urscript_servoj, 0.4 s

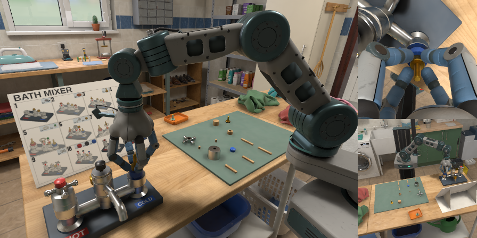R joints -26 -42 37 73 0 70 151, 386 505 126, 0 0 -100, 12 -99 0, 24, tips 0 -21 156, 20 0 157, 0 22 155, -22 0 156. Torso joints 572. Base. Camera -105 592 478, 84 -36 -41, -39 -92 2
servoj([-0.4548, -0.7289, 0.6412, 1.2818, 0.0014, 1.2184, 2.6318])
rq_move(217)
set_thumb([0.000, -0.021, 0.156])
set_index([0.020, 0.000, 0.157])
set_middle([0.000, 0.022, 0.155])
set_ring([-0.022, 0.000, 0.156])
set_torso([0.572])
set_base([0.000, 0.000, 0.0000])

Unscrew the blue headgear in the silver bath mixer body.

servoj([-0.4500, -0.7363, 0.6412, 1.2811, 0.0022, 1.2199, 2.5669])
rq_move(250)
set_thumb([0.000, -0.007, 0.149])
set_index([-0.003, 0.000, 0.143])
set_middle([0.000, 0.001, 0.144])
set_ring([0.000, 0.000, 0.145])
